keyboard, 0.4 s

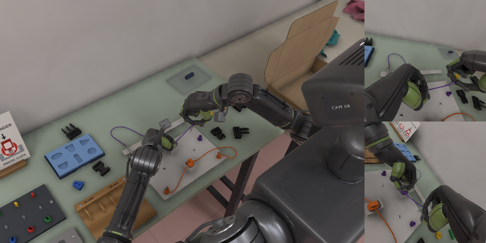R 94 817 737, -4 100 4, -92 -5 39, 0, tips 17 39 107, 19 51 108, 7 45 63, -10 43 56, -22 42 51. L 34 849 692, 67 60 44, 64 -16 -75, 0, tips 18 -40 106, 19 -50 107, 6 -45 63, -10 -43 56, -22 -41 51. Base. Camera 901, 6 74 67, 100 -8 0

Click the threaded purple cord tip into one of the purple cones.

R> d24 r5 s1 i5 q11 l2
